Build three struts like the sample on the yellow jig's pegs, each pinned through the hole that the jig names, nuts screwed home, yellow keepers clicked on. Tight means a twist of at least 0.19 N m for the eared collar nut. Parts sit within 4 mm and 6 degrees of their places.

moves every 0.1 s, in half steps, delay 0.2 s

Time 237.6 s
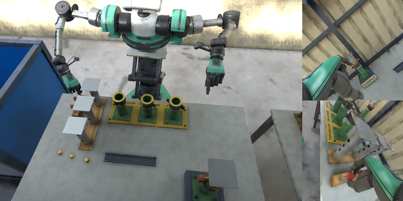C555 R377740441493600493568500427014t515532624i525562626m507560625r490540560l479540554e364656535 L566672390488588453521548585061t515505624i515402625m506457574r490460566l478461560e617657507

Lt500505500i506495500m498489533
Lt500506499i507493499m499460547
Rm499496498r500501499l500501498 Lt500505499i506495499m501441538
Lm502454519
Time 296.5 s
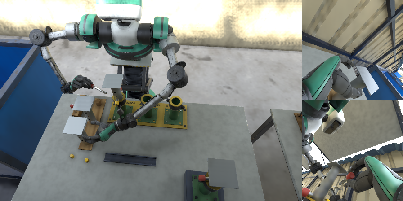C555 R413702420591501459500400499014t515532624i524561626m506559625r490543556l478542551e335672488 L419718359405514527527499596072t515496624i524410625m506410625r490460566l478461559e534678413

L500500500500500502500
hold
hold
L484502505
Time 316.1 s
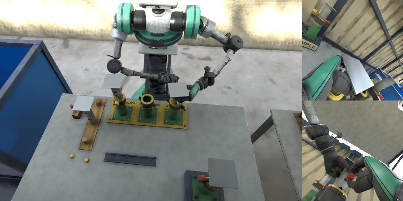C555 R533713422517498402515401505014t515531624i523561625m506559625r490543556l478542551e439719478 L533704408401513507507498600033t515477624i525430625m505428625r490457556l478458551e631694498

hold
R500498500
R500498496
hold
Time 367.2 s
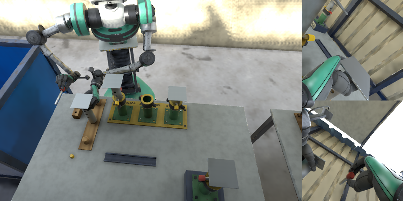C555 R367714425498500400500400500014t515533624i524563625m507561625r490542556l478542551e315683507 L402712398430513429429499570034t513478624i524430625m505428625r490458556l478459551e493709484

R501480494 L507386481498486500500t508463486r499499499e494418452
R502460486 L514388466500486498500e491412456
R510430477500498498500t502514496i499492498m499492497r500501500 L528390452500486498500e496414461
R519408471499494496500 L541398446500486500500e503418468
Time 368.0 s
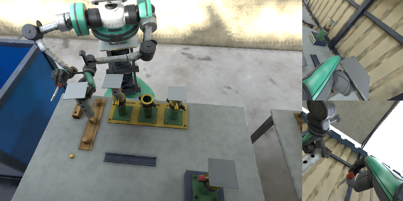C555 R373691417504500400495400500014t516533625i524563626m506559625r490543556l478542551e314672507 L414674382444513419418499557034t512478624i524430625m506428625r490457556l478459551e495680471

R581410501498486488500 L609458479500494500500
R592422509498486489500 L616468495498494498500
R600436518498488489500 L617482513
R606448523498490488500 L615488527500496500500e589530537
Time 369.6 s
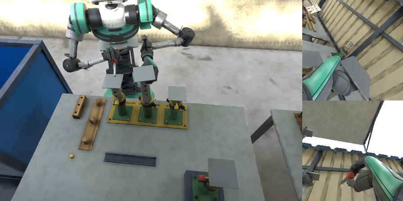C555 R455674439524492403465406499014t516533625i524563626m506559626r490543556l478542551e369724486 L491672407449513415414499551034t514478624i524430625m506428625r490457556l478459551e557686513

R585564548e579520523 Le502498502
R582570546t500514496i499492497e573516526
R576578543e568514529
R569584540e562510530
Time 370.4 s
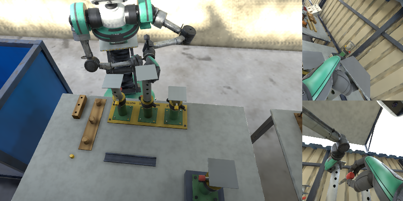C555 R485705455525491403465406500013t515532625i524562625m506559626r490543556l478542551e396731496 L492673408449514415414499551034t515478624i524430625m506428625r490457556l478459551e557686514

R503530505
hold
R498500502
hold
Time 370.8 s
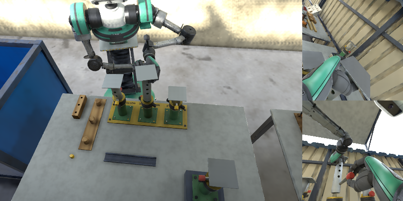C555 R486713456525491404465406499013t515532625i524562625m506559626r490543556l478542551e399731499 L492673408449514415414499551034t515478624i524430625m506428625r490457556l478459551e557686514

hold
R500496502500500498500
hold
hold
hold
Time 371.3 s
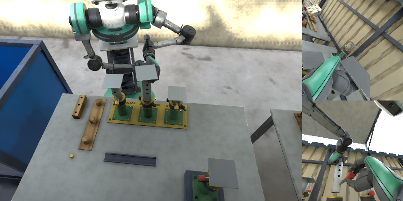C555 R486713456525492403464407499013t515532625i524562625m506559626r490543556l478542551e399731499 L492673408449514415414499551034t515478624i524430625m506428625r490457556l478459551e557686514

hold
R497498504 L497494504t506462486
Rt502515496m500494497
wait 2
R500498490 L499500508
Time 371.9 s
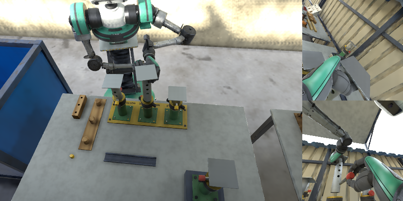C555 R486713456525492403464407499013t515532625i525562625m506560626r490543556l478542551e399731499 L492673408449514415414499551034t514478624i524430625m506428625r490457556l478459551e557686514

R502500476500502500500 L498506512
R503500470 L498512514
R504500474 L496510512
R501500484 L498506510e497516508
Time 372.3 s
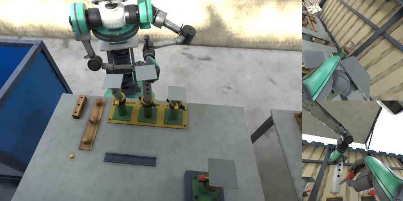C555 R487713452524492403464407499013t515533625i525562625m506560626r490543556l478542551e399730498 L492675409449513415414499551034t514478624i524430625m506428625r490457556l478459551e558686515

R499498494 Le497518506
hold
R500498502
hold
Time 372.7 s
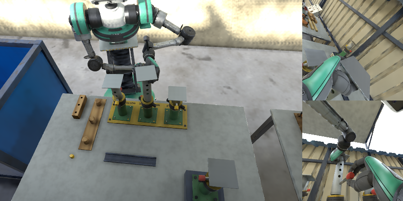C555 R487714450524492403464407499013t515533625i525562625m506560626r490543556l478542551e400730497 L492676410449514415414499551034t514478624i524430625m506428625r490457556l478459551e557689516

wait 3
L498496502502500500500
L498496502502500502500
R498498502500500500500
hold
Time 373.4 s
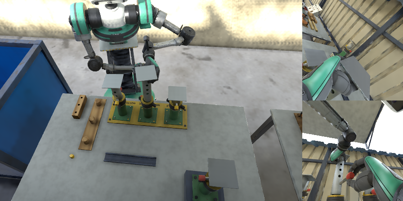C555 R487714450524492403465407499013t515533625i525562625m506560626r490543556l478542551e400730497 L492676410449514415414498551034t514478624i524430625m506428625r490457556l478459551e557689516

hold
R499498504
hold
hold
L499496504
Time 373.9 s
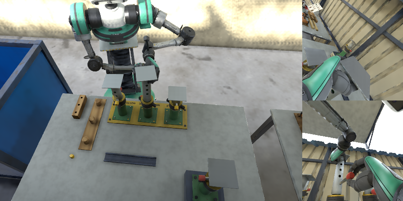C555 R487714450524493403465406498013t515533625i525562625m506560626r490543556l478542551e400730497 L492676410449513415414498551034t514478624i524430625m506428625r490457556l478459551e557689516

L499498504e497510504
Rt503515495i498492497 L499502504e495516505
L499504504t508462485e495516503
L500504502
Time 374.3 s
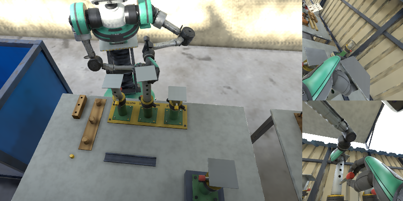C555 R487714450524493403465406498013t515533625i524563625m506560626r490543556l478542551e400730497 L492677410449513415414497551034t514478624i524430625m506428625r490457556l478459551e556691517

L500502502
L500498502
L500498502
hold
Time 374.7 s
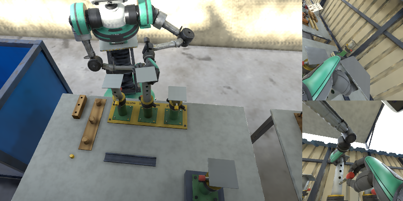C555 R487714450524493403465406498013t516533625i524563625m506560625r490543556l478542551e400730497 L492679410449513415414498551034t515478624i524430625m506428625r490457556l478459551e556692517

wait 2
R500498498 L497498504
R501498492t501514496 L497502504500500498500
R502498490 L497510504
R499498492 L500516502e494516509
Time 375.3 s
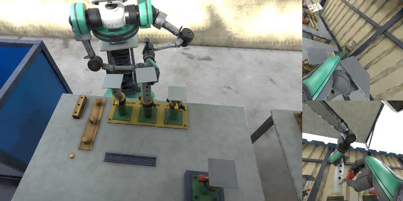C555 R487714449524493403465406498013t516533625i524563625m506560625r490543556l478542551e400730497 L492679410449513415414498551034t515478624i524430625m506428625r490457556l478459551e556693517

R499498496 L500528502e490530513
R498498498 L499534504e487538516
L497542504e485540518
L498538502e483540519
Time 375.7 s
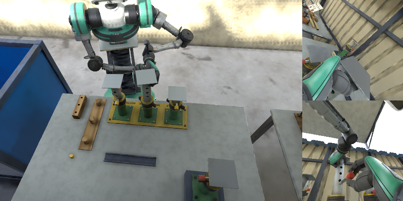C555 R487714448524493403465406498014t516533625i524563625m506559625r490543556l478542551e400730496 L492684410449514415414498551034t515478624i524430625m506428625r490457556l478459551e554698520

L498534502e481538519
L499528504e481536517
L499514504e486526514
L499504504e489518508
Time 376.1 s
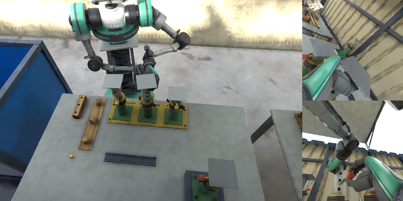C555 R487714447524493403465406498014t516533625i524563625m506559625r490543556l478542551e400730496 L492693410449514415414498551034t515478624i524430625m506428625r490457556l478459551e550706523

hold
hold
hold
R500500500498502500500
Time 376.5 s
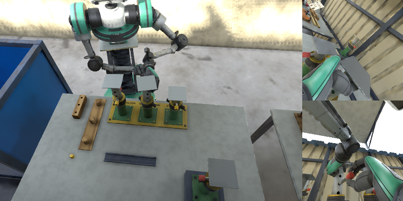C555 R487714447524493403465406498014t516533625i524563625m506559625r490543556l478542551e400730496 L492695410449514415414498551034t515478624i524430625m506428625r490457556l478459551e549708525

R502500498t500514496
R503500494498502500500
R502498490
R500498488
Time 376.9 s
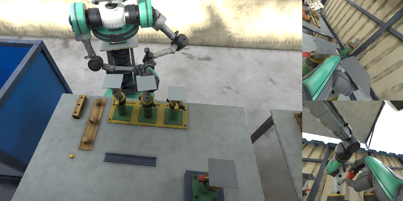C555 R487714447523492403464407499014t516532625i524563625m506559625r490543556l478542551e401729496 L492695410449514415414498551034t515478624i524430625m506428625r490457556l478459551e549708525

R502498490
R501498496
R500498500
hold
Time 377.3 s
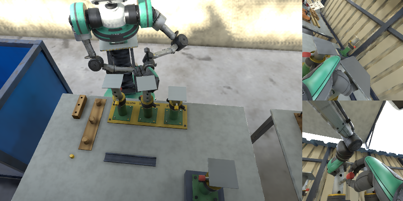C555 R488714444523492403465407500014t515532625i524563625m506560625r490543556l478542551e402729495 L492695410449514415414498551034t515478624i524430625m506428625r490457556l478459551e549708525

hold
R502498490498502500500e506494489
R501498480e509490479
R505496470e510484473
R505498468500502500500e511486480
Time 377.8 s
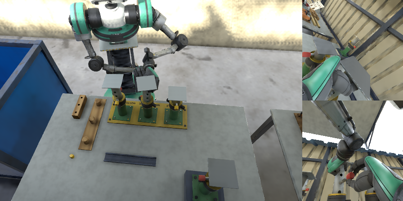C555 R488714442522491403464407501014t515532625i524563625m506560625r490543556l478542551e403728493 L492695410449514415414498551034t515478624i524430625m506428625r490457556l478459551e549709525

R505496470e512488486
R502498474500502500500e510492491
R502496478
R502498478
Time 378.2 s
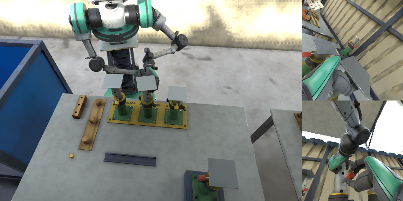C555 R489714436521491403464407501014t515532625i524563625m506560625r490543556l478542551e405725490 L492695410449514415414498551034t515478624i524430625m506428625r490457556l478459551e549708525

R504498474e509486483
R505498470e510480473
R505498472e510482477
R502498476
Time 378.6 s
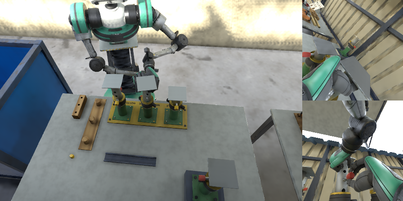C555 R490714430521491403464407501014t515532625i524563625m506560625r490543556l478542551e407723487 L492695410449514415414498551034t515478624i524430625m506428625r490457556l478459551e549708525

R500498486
hold
R500498500
hold
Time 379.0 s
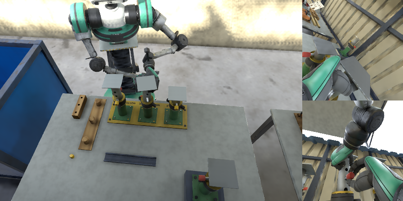C555 R490714427520491403464407501014t515532625i524563625m506560625r490543556l478542551e408721485 L492695410449514415414498551034t515478624i524430625m506428625r490457556l478459551e549709525

hold
hold
Rt501508498i499496499m500497499
Rt501500500i500499500m500499500
Rt500499500i500501500m500501500
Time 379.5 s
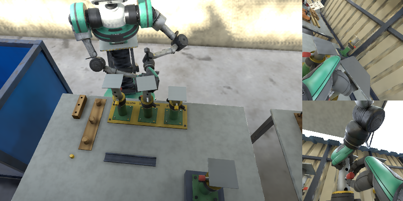C555 R490714426520491403464407501014t515532625i524563625m506560625r490543556l478542551e408721485 L492695410449514415414498551034t515478624i524430625m506428625r490457556l478459551e549709525

Rt500498500i500502500m500502500
Rt500498500i500503500m500503500
Rt500498500i500503500m500503500
Rt500493500i500507500m500508500r500499502l500499503
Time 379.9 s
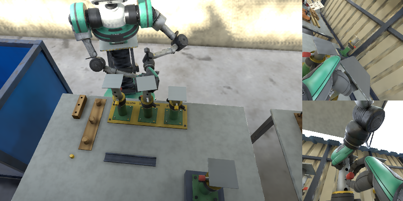C555 R490714426521491403464407501019t516530625i524565625m506562626r490543556l478542551e408721485 L492695410449514415414498551034t514478624i524430625m506428625r490457556l478459551e549709525

Ri500505500r500498506
Rt499496499i500502500r500499505l501498506
Rr500499503l500499503
Rr500500502
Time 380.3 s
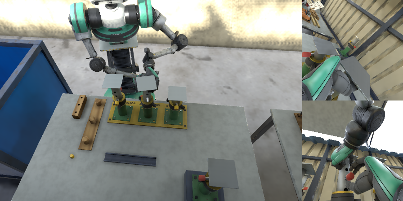C555 R490714426520491403464407501031t515524625i524571625m506569626r490541561l478540554e408721485 L492695410449514415414498551034t514478624i524430625m506428625r490457556l478459551e549709525

Rr500500502l500500502
Rr500500502
Rr500500502
Rr500500502l500500502
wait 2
R497498516r500499501l501500501
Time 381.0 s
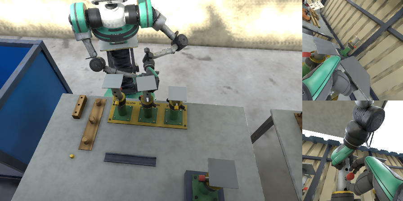C555 R490714426520491403464407501031t515524624i524570625m506570626r490541565l478540559e408721485 L492695410449513415414498551034t514478624i524430625m506428625r490457556l478459551e549709525

R495498532
R492498551 L500498502502504498500
R490498559l500499500 L500502502502510498500e504500513
R491498553 L502506502500514500500
R493498541 L501508504500516500500
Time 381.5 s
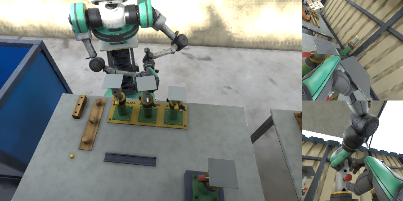C555 R489714433521492403464407501031t515524624i524570625m506570626r490540566l479540560e405724487 L492695410448514416415498553034t514478624i524430625m506428625r490457556l478459551e549708526

R496498524 L502510502500516500500
L500510502502516498500
L500510502502516498500e510492516
L502508502500516500500
